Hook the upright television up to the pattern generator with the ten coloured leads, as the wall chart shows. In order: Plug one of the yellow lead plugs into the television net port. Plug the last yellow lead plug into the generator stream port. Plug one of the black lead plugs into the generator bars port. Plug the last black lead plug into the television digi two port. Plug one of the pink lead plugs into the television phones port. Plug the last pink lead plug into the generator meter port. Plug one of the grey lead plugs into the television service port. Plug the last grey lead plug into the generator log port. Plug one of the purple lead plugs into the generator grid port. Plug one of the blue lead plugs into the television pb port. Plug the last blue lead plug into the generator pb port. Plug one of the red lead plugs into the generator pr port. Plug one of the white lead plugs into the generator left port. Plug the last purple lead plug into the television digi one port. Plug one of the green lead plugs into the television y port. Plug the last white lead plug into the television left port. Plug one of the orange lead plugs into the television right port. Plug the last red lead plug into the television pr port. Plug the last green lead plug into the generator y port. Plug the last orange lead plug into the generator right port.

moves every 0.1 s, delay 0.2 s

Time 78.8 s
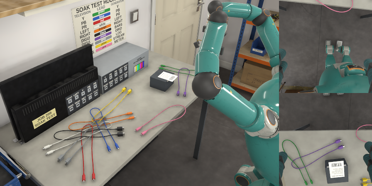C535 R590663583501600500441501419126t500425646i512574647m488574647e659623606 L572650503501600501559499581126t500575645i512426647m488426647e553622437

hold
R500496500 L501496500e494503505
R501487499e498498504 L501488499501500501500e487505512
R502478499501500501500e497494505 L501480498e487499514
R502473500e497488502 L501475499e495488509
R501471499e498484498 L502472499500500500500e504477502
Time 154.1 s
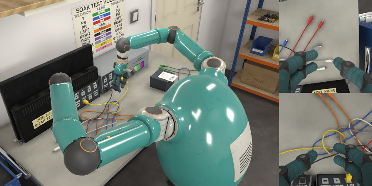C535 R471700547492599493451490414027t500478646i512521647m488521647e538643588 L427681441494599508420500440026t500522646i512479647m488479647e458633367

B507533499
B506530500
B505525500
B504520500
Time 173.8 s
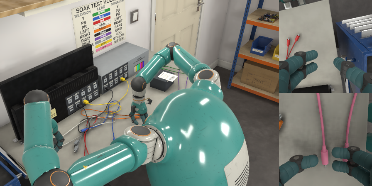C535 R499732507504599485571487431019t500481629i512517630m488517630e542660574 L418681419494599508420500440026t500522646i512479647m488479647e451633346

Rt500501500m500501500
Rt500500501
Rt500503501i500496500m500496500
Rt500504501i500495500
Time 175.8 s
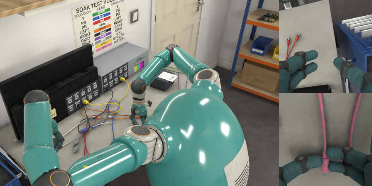C535 R499731507504599485571487431005t500488629i512508630m488510630e542658574 L418681419494599508420500440026t500522646i512479647m488479647e451633346

R488453509500522499500i500490494e508470500
R478458518499527499500e509475500
R465470528499530499500
R456483535499530499500
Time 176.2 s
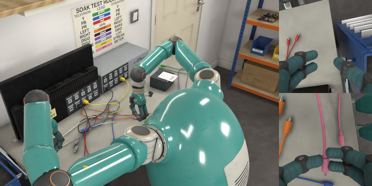C535 R496713509501599485551487415004t500488629i512508630m488510631e545646574 L418681419494599508420500440026t500522646i512479647m488479647e451633346

R452493537499530499500
R452499538500530499500
R452501539500530500500e483501493
R453502538500530500500e481500492
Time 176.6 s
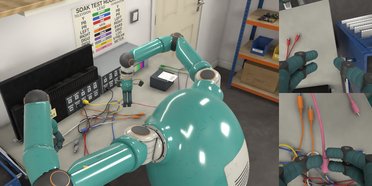C535 R476706524496599484509485402004t500488629i512508630m488510631e542646573 L418681419494599508420500440026t500522646i512479647m488479647e451633346

R452505538500530500500e477503490
R455514536500529500500e475510489
R460520532500527501500e477513489
R470529525500520501500e480516490
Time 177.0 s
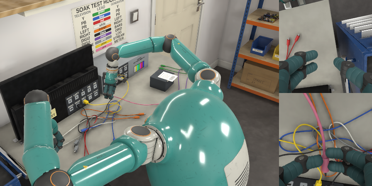C535 R456708540491599487465484408004t500488629i512508630m488510631e532648568 L418681419494599508420500440026t500522646i512479647m488479647e451634346

R478534518500512501500
R485531512501505501500
R490529508
R493520505
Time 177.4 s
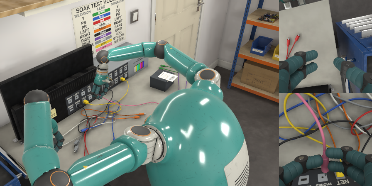C535 R443720550487599489443484420004t500488629i512508630m488510631e525655564 L418681419494599508420500440026t500522646i512479647m488479647e451633346

R497509502
hold
hold
hold
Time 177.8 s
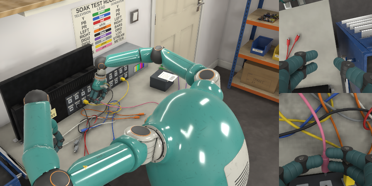C535 R441727551487599490443484420004t500488629i512508630m488510631e523658563 L418681419494599508420500440026t500522646i512479647m488479647e451633346

R496501503501501501500
R491501506501502502500
R489502507502502502500
R490501507502502502500
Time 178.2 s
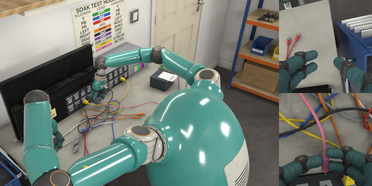C535 R440727552486599491442484420004t500488629i512508630m488510631e522659563 L418681419494599508420500440026t500522646i512479647m488479647e451633346

R492501505501501502500
R494500504
R496501503
R497500503
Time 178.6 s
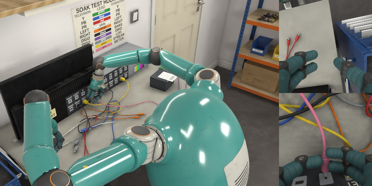C535 R436727555483598493441484421004t500488629i512508630m488510631e520660561 L418681419494599508420500440026t500522646i512479647m488479647e451633346

R497501502
R497501502
R497500503
R496500503
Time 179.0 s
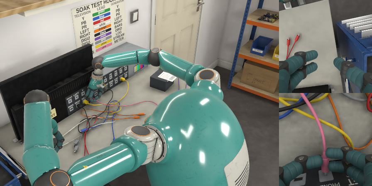C535 R434727556483598493441484421004t500488629i512508630m488510631e519660560 L418681419494599508420500440026t500522646i512479647m488479647e451633346

R496500503
hold
hold
hold
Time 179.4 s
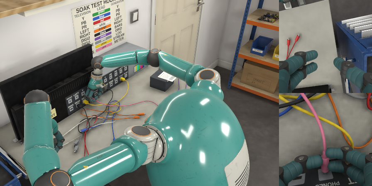C535 R434727556482598493441484421004t500488629i512508630m488510631e518661559 L418681419494599508420500440026t500522646i512479647m488479647e451633346

R498500502t500513492i500489494m500489494
R497500503
R495500504t500514491m500488493
R494500505
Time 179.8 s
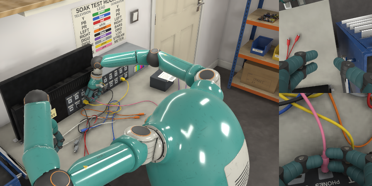C535 R433727556483598493441484421004t500488629i512508630m488510631e518661559 L418681419494599508420500440026t500522646i512479647m488479647e451633346

R493500506
R492500507
R492500508
R493500506
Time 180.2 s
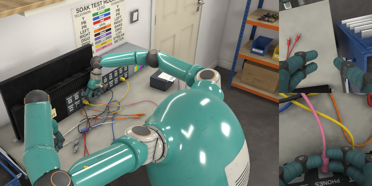C535 R433727557483598492441484421004t500488629i512508630m488510630e517661558 L419681418494599508420500440026t500522646i512479647m488479647e451633346

hold
hold
hold
R497500503
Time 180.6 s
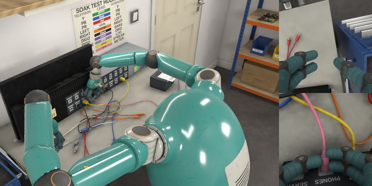C535 R432727558483598492441484421004t500488629i512508630m488510630e516662557 L419681418494599508420500440026t500522646i512479647m488479647e451633346

R500500500t500514492
R500500500t500510494i500493495m500492495
R500500500t500502498i500501499m500500498
Rt500496500i500507500m500505500
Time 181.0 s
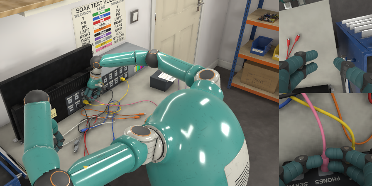C535 R432727558482598493441484421004t500488629i512508630m488510631e517661558 L418681419494599508420500440026t500522646i512479647m488479647e451633346

Ri500508500m500505500
Rt500496501i500507501m500505501
Ri500503501m500502501
Rm500501500
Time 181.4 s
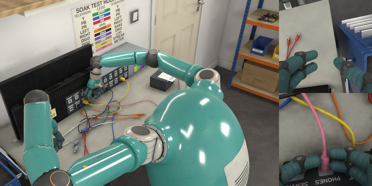C535 R432727557482598493441484421014t500484629i512515630m488515631e517661558 L418681419494599508420500440026t500522646i512479647m488479647e451633346

Rt500498500i500502500m500502500
R500497500
R501492499t500497500i500503500m500503500
R505485496t500496500i500504500m500504500e506487505
R510479492
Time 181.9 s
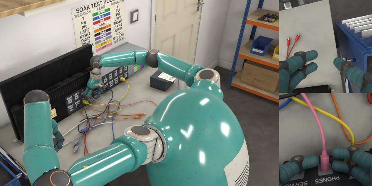C535 R432726557482598493441484421019t500481629i512518631m488518631e517660558 L418681419494599508420500440026t500522646i512479647m488479647e451633346

R514473489
R516471487
R516470487
R515473487
